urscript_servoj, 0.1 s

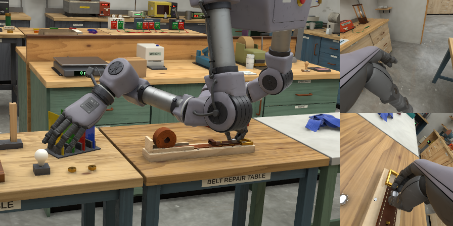R joints -1 11 71 -17 -94 131, 297 -461 59, 0 -1 -100, -65 -76 0, 17, tips 16 31 124, 22 62 124, 5 65 125, -12 41 61, -27 39 55. L joints -23 6 119 -38 -80 115, 328 412 248, 48 9 -87, 17 -98 0, 96, tips 15 12 123, 26 -105 124, 5 -106 125, -16 -106 122, -40 -102 103. Torso joints 723. Base. Camera -664 1326 682, 56 -79 -26, -80 -59 6
servoj([-0.0114, 0.1950, 1.2308, -0.3045, -1.6334, 2.2820]) # right
rq_move(209) # right
set_thumb([0.016, 0.031, 0.124]) # right
set_index([0.022, 0.062, 0.124]) # right
set_middle([0.005, 0.065, 0.125]) # right
set_ring([-0.012, 0.041, 0.061]) # right
set_little([-0.027, 0.039, 0.055]) # right
servoj([-0.4082, 0.0977, 2.0755, -0.6650, -1.3896, 1.9996]) # left
rq_move(0) # left
set_thumb([0.015, 0.012, 0.123]) # left
set_index([0.026, -0.105, 0.124]) # left
set_middle([0.005, -0.106, 0.125]) # left
set_ring([-0.016, -0.106, 0.122]) # left
set_little([-0.040, -0.102, 0.103]) # left
set_torso([0.723])
set_base([0.000, 0.000, 0.0000])

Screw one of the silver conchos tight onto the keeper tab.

rq_move(177) # right
set_thumb([0.016, 0.025, 0.124]) # right
set_index([0.023, 0.068, 0.125]) # right
set_middle([0.005, 0.070, 0.125]) # right
set_ring([-0.012, 0.040, 0.064]) # right
set_little([-0.027, 0.038, 0.057]) # right
set_base([0.000, 0.000, -0.0001])
